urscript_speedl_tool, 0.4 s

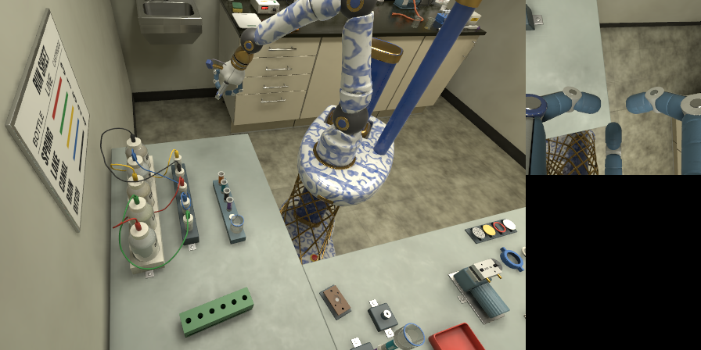R -76 647 969, -38 91 16, 29 -5 96, 29, tips 0 -23 133, 20 11 132, -20 11 133. Base. Camera 1706, 10 74 66, 99 -13 0

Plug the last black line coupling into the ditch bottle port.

halt
